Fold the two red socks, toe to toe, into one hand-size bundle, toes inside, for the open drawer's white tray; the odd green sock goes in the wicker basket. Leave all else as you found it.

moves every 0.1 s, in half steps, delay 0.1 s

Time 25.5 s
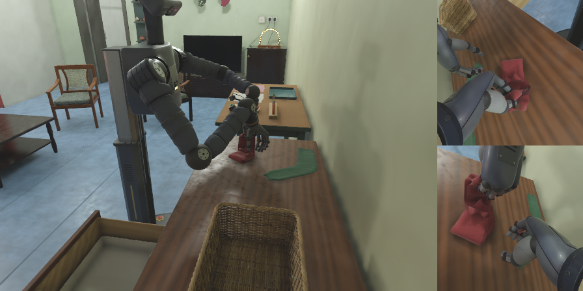C526 R542639526487598485579520559037t515521624i521573625m504573626r487573622l472575609e484615462 L538641570508595529522470593003t515464625i521445626m504445625r487452622l472450609e507577650

R519502393501538493500 L496476455524518494500
R519502393501536493500 L495480465518514494500
R519500396501536493500 L497490482510508498500
R517500395501538493500 L499496494
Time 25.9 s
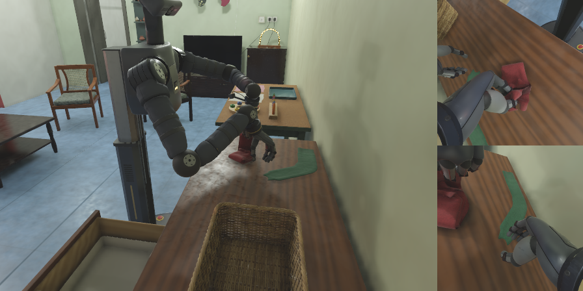C526 R547639501489599490594514532037t515521624i521573625m504573626r487573622l472575609e472613447 L538636562516589542531455583003t515464625i521445626m504445625r487452622l472450609e517574635

R518500398502538491500
R518500398501536493500 L500500500500500500500
R517500405501532493500
R514500418499528494500
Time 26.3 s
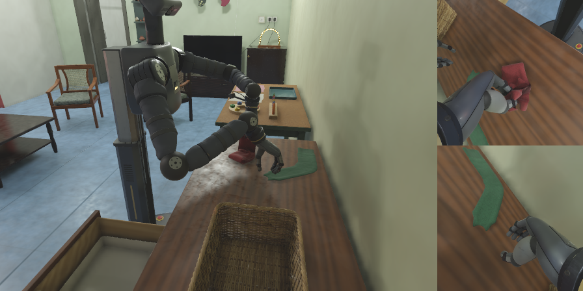C526 R550639482491599494599509509037t515521624i521573625m504573626r487573622l472575609e466612441 L538636562516589542532455583003t515464625i521445626m504445625r487452622l472450609e518574635

R507500451500518497500
hold
R502500501498500499500
R500500503
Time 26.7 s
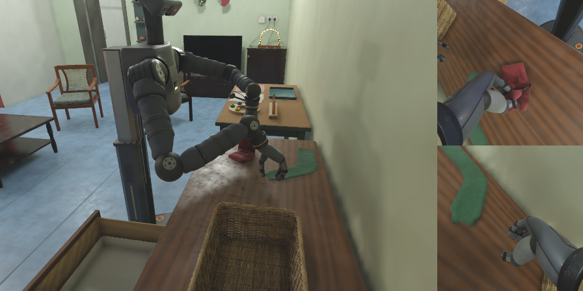C526 R551639473493600495600507498037t515521624i521573625m504573626r487573622l472575609e463610437 L538636561516589543531455583003t515464625i521445626m504445625r487452622l472450609e518574635

hold
hold
hold
R499500502
R497500500
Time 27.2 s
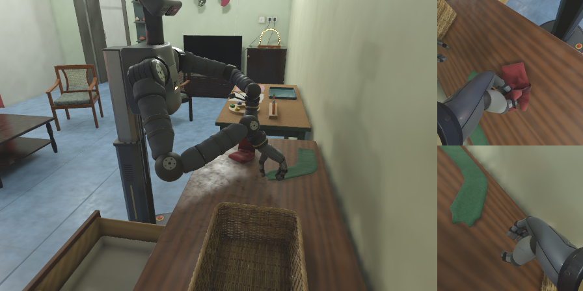C526 R551639473493600494600507498037t515521624i521573625m504573626r487573622l472575609e463610437 L538636562516589543531455583003t515464625i521445626m504445625r487452622l472450609e518574635

R499500502
hold
hold
R498500499
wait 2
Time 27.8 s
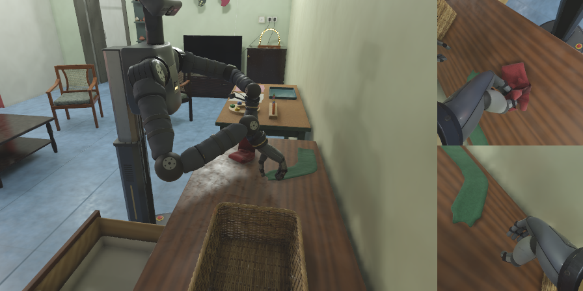C526 R551639473493600494600507498037t515521624i521573625m504573626r487573622l472575609e462610437 L538636562516589542531455583003t515464625i521445626m504445625r487452622l472450609e518574635

hold
Rt500492500i500509500m500508500r500509500l501506500 L492504485508506496500
Rt500483500i500517500m500517500r500517500l500516500 L483510470516510493500
Rt500476500i500521500m500520500r501521500l500521497 L476516457525514489500
Rt500477499i500522500m500524500r501521500l500519494 L474520453527516486500
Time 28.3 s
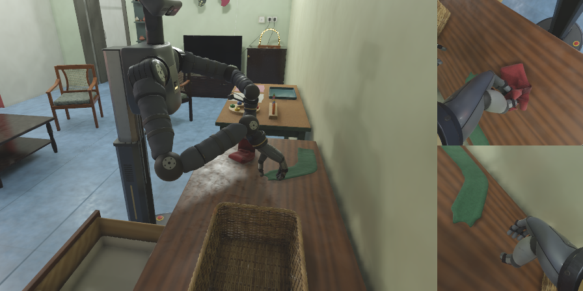C526 R551639473493600494600507498053t515513625i521581625m504581626r487582622l473583610e462610437 L536637559520586547533449579003t515464625i521445626m504445625r487452622l472450609e520574630

Rt500483498m500518499 L473524454527516486500
Rr500509499l500508496 L475530458526514488500
R500498503i500503499r500506499 L475540461527510486500
L477546462526506485500
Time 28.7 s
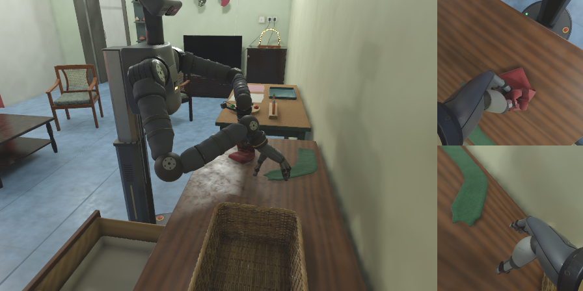C526 R551639473493600494600507498096t515489623i521603625m504605625r488603622l473602604e462610437 L532641550533573560535431564003t515463625i521445626m504445625r487452622l472450609e524576612

L480544468521506487500
L485536474516504490500
R500500500 L492522485509502495500
L498508496503502497500
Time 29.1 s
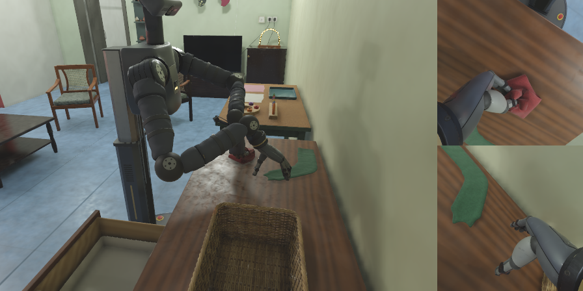C526 R551639473493600494600507498096t515488623i521605624m504606625r488607621l472604602e463610437 L528650543542558569531419550003t515463625i521445626m504445625r487452622l472450609e522580596

hold
hold
L500498500
hold
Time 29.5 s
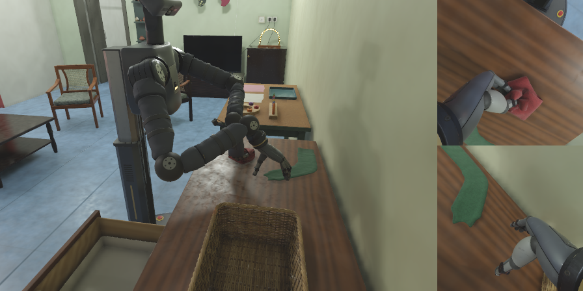C526 R551639473493600494600507498096t515488623i521605624m504606625r488607621l472604602e463610437 L528651543544557570530418548003t515463625i521445626m504445625r487452622l472450609e522581594

hold
hold
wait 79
L500498500t501482494
L500496500t501490496i500503498m500499499r500494500l499494501
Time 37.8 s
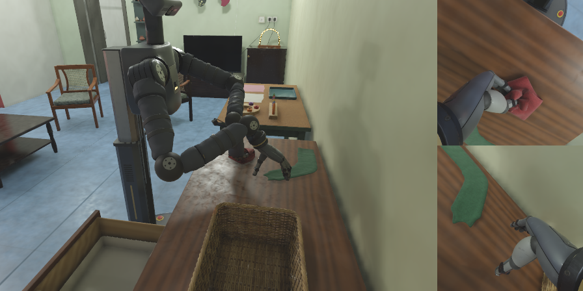C526 R551639473493600494600507498096t515488623i521605624m504606625r488607621l472604602e463610437 L528651543544557570530418549003t515463625i521445626m504445625r487452622l472450609e522581594

L500496500t500505499i500491500m500489500r499482502l498485501
L499494502t500515499i500485500m500485500r500482500l500479500e504490498
L495492496t499517500i500484500m500485500r501481500
L493488489m500491500r501490498
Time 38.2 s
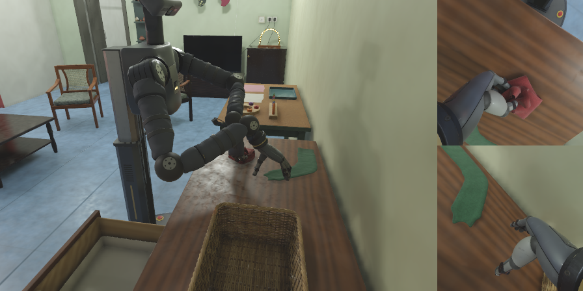C526 R551639473493600494600507498096t515488623i521605624m504606625r488607621l472604602e463610437 L528650543544557570530418548022t515471624i521434626m504433625r487435623l471433610e523580594

L485478480t500505500i500496500l501495499
L480464473497500503500
L484444479488500508500
L493428489479498513500m500501500l500499500
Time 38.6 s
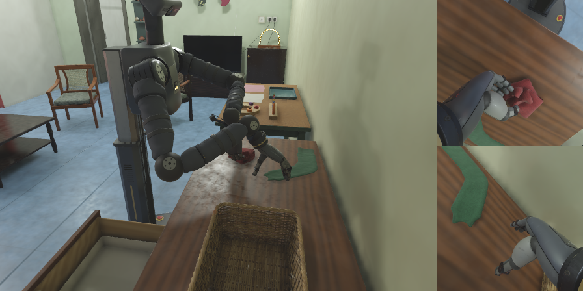C526 R551639473493600494600507498096t515488623i521605624m504606625r488607621l472604602e463610437 L524642538542561567532421551037t515479624i521427626m504427625r488427621l473425609e523577592

L507424498470498517500
L518432500470496517500
L527454499475484508500
L528476497482472500500
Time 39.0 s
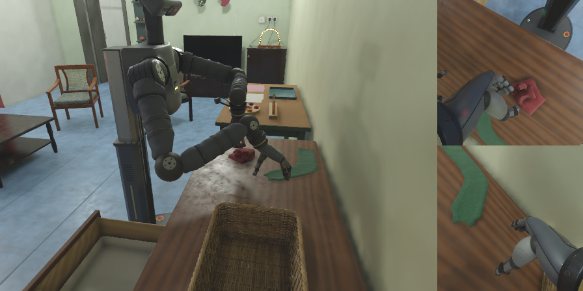C526 R551639473493600494600507498096t515488623i521605624m504606625r488607621l472604602e463610437 L526629537534576555538435566037t515480624i521428626m504428625r488427621l472425609e525573601

L531490494484466494500
L537498497485464493500
L540502499485464493500
L543502499485466493500
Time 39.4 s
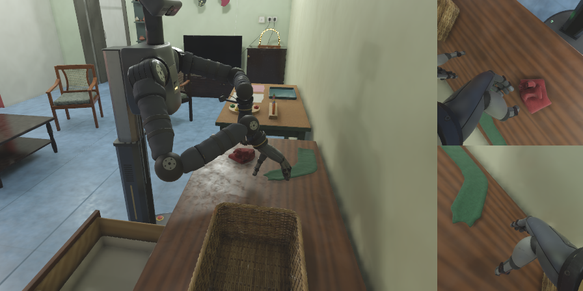C526 R551639473493600494600507498096t515488623i521605624m504606625r488607621l472604602e463610437 L534628536521582553514444582037t515480624i521428626m504428625r488427621l472425609e525574608

L544502497485466493500
L544504497485466493500
L543504499484466494500e497502516
L543504499484466494500
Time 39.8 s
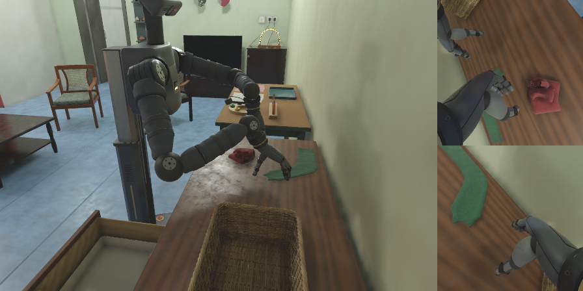C526 R551639473493600494600507498096t515488623i521605624m504606625r488607621l472604602e463610437 L543629535512587547490453588037t515480624i521428626m504428625r488427621l472425609e524575611

L543502499485464493500
L543504499485464493500
L543502499484466492500
Re501494493 L538504498485468493500
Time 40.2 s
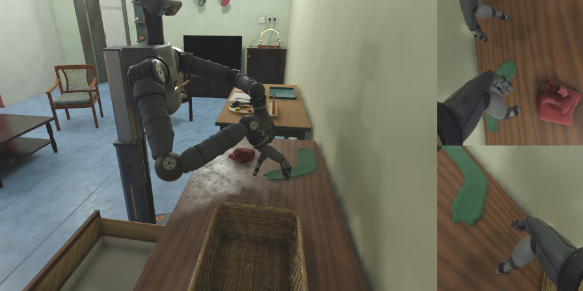C526 R551639473493600494600507498096t515488623i521605624m504606625r488607621l472604602e463610437 L552630534505592539465465587037t515480624i521428626m504428625r488427621l472425609e523577614

Re506474474 L524502499491480495500
Re512454458
Re516442453
Re516440456 L499500502500500500500
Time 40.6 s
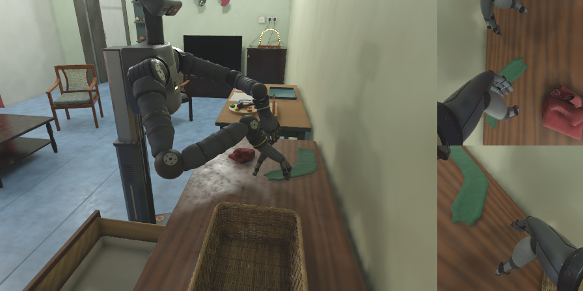C526 R551639473493600494600507498096t515488623i521605624m504606625r488607621l472604602e464605433 L555630534504593536456469584037t515480624i521428626m504428625r488427621l472425609e523578614

Re518440460 L499500502
Re518442466
Re517444473
Re516446477
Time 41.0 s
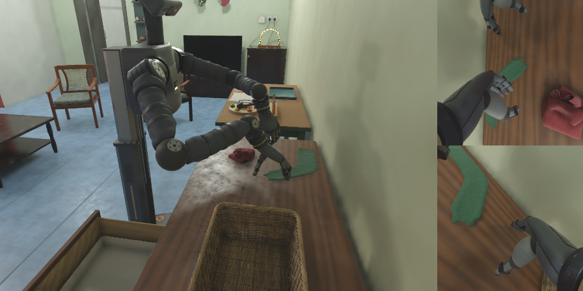C526 R551639473493600494600506498096t515488623i521605624m504606625r488607621l472604602e468593424 L555630534503593536456469584037t515480624i521428626m504428625r488427621l472425609e523578615

Re518448481
Re518450484
R499500502e517450486
Re517452488
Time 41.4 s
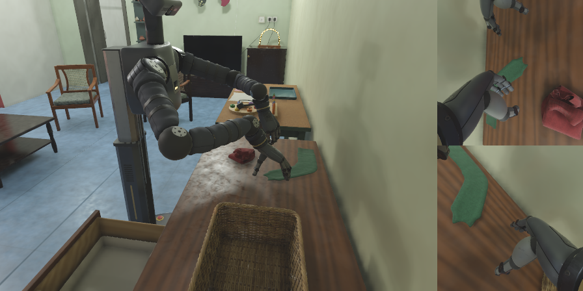C526 R551639473494600494600506498096t515488623i521605624m504606625r488607621l472604602e472579419 L555630534504593536456469584037t515480624i521428626m504428625r488427621l472425609e522578615

Re518454491
Re518456494
Re518456497
Re517458498
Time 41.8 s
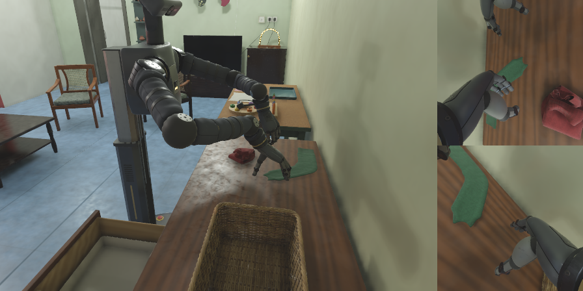C526 R551639473494600494600506498096t515488623i521605624m504606625r488607621l472604602e475572418 L555630534504593536456469584037t515480624i521428626m504428625r488427621l472425609e523578615

Re518456500
Re520452501
Re520454504
Re522456508
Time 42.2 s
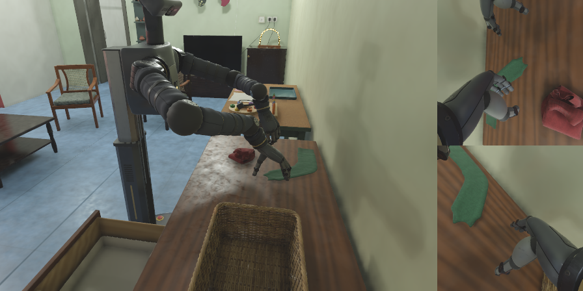C526 R551639473494600494600506498096t515488623i521605624m504606625r488607621l472604602e479562418 L555630534504593536456469584037t515480624i521428626m504428625r488427621l472425609e523578615

Re522452508
Re522452511
R498498509502502501500e524458515 L504500501498496499500e499498502
R491492536501510498500e532476521 L521500499493484496500e497500500
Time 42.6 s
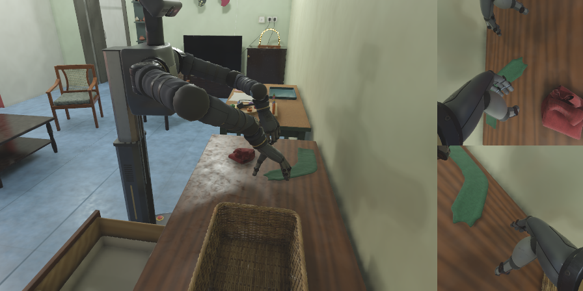C526 R551639474494600495600506498096t515488623i521605624m504606625r488607621l472604602e485550421 L555630534504593536455470584037t515480624i521428626m504428625r488427621l472425609e523578615

R482488568500518497500e543498530 L534504500488472495500
R479482591501524496500e557510544 L541504500484466494500
R477480603501526496500e566510555 L543506502484464494500
R474478606501526496500e570512569 L541502500485464493500e497506500
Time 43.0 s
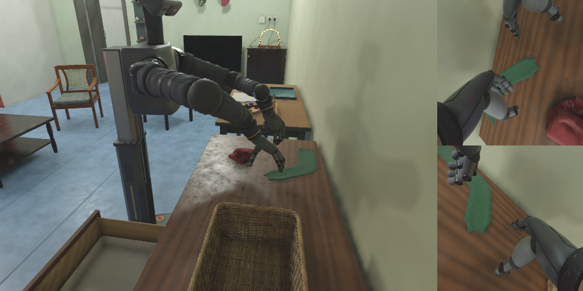C526 R547636491496600496598503482096t515488623i521605624m504606625r488607621l472604602e496551430 L563631534500596526436479574037t515480624i521428626m504428625r488427621l472425609e522581615

R473478605501526496500e571514580 L540502499485464493500e495510496
R474478603501528493500e569514589 L541502498485466493500
R475480602501528493500e564518598 L541506498485466493500
R476480605501526496500e560508610 L540504499484466492500
